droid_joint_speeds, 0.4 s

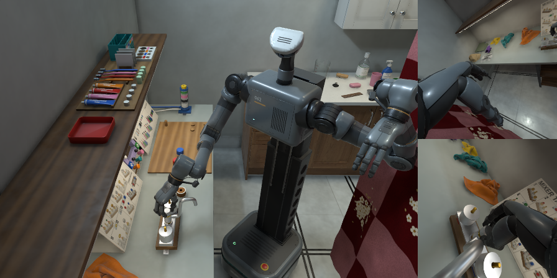R joints 20 17 -29 95 0 -75 44, 616 -137 126, 1 1 -100, 99 -12 0, 23, tips 16 27 124, 25 65 125, 6 68 125, -14 42 56. L joints -24 67 89 135 107 -114 23, 267 441 545, 0 0 -100, -100 0 0, 96, tips 17 13 122, 29 -106 123, 6 -107 125, -18 -107 121. Torso joints 775. Base. Camera 1124 593 1158, -58 -56 -60, -69 72 0

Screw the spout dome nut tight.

[0.00, 0.02, 0.00, 0.00, 0.04, 0.03, -0.06, 0.73, -0.004, -0.051, 0.015, 0.003, 0.027, 0.007, 0.000, 0.028, 0.008, 0.000, 0.000, 0.000, 0.00, 0.01, -0.01, 0.00, 0.00, 0.01, 0.01, 0.00, 0.000, 0.000, 0.000, 0.000, 0.000, 0.000, 0.000, 0.000, 0.000, 0.000, 0.000, 0.000, 0.000, 0.000, 0.000, 0.000]
